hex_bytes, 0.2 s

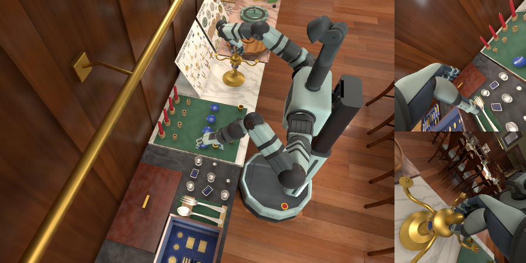R 218 1119 1334, 1 100 0, 96 -1 -29, 27, tips 10 19 104, 20 58 106, 5 59 106, -9 36 47. L 35 989 591, 0 100 0, 96 0 -27, 81, tips 13 10 103, 18 -89 104, 3 -89 105, -11 -90 102. Base. Camera 1344, -2 83 56, 100 2 0

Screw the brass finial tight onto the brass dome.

8008008008008008008118107978007FC86180180085F8017FA7F8824800800800800800800000800800800800800800800800800800800800800800800
